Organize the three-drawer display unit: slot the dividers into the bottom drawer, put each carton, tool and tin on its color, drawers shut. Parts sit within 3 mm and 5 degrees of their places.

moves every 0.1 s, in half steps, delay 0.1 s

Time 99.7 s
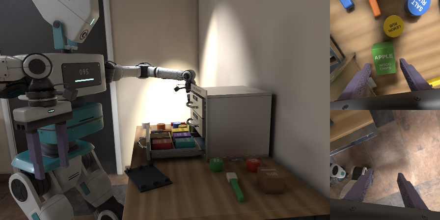C512 R424569396500600500455500411063e353503372 L543589586514599497518500598074e466514621

L500532500500500500478
L500520500
hold
hold
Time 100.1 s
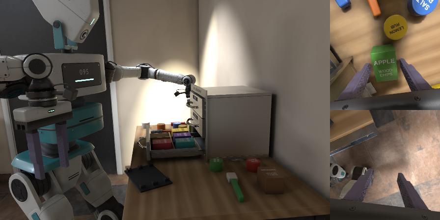C512 R424569396500600500455500411063e353503372 L543595586514599497518500598074e467515620

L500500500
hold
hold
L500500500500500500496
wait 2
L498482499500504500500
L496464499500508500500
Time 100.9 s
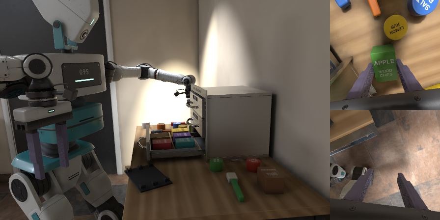C512 R424569396500600500455500411063e353503372 L543595586514599497518500598055e467515620

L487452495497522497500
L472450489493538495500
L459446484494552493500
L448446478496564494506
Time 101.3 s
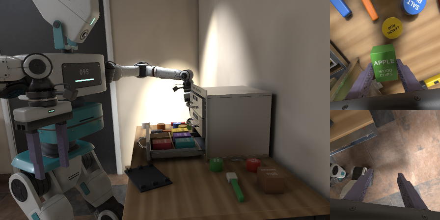C512 R424569396500600500455500411063e353503372 L540586585516599493534502594056e462512623

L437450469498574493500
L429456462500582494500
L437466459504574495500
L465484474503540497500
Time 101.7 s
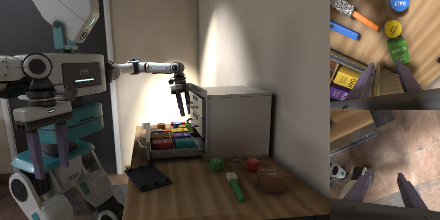C512 R424569396500600500455500411063e353503372 L527575579515597483578499563052e452508628

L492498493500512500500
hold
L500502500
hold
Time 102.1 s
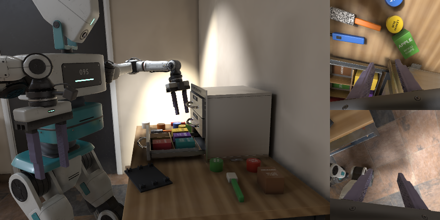C512 R424569396500600500455500411063e353503372 L522573575513597482588497547052e450507628

L503500503500498500522
L516506515498488506500
L530514527496476511500
L546530537501466515500
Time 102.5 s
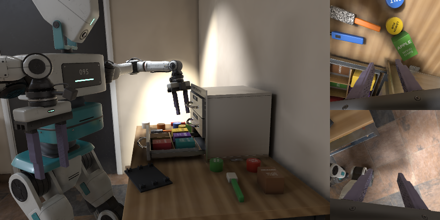C512 R424569396500600500455500411063e353503372 L524574577511598482585500553064e451507628

L555544540510458519500
L551550535517460517500
L543546523521468512500
L531534514521478508500
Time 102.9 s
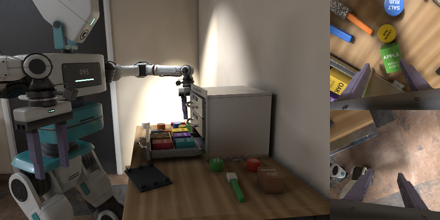C512 R425569396500600500455500411063e353503372 L535583585503600491566505575074e463513623

L519522507516486504500
L509510505508494501500
hold
L500500500
